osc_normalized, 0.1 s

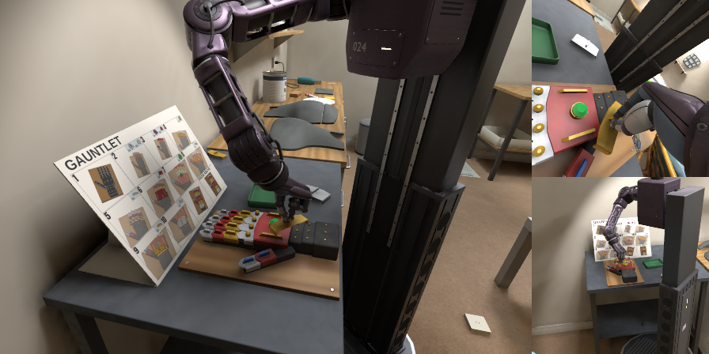R 287 -8 112, 0 4 -100, -100 5 0, 0, tips 13 29 105, 14 43 105, 5 38 54, -9 35 48, -18 35 44. Base. Camera 605 393 478, -47 -75 -47, -85 53 2

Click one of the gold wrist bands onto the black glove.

[-0.030, -0.018, -0.006, -0.010, -0.007, 0.214, 1.00, 0.000, 0.000, 0.000, 0.000, 0.000, 0.000, 0.000, 0.000, 0.000, 0.000, 0.000, 0.000, 0.000, 0.000, 0.000, 0.000, 0.000, 0.000]
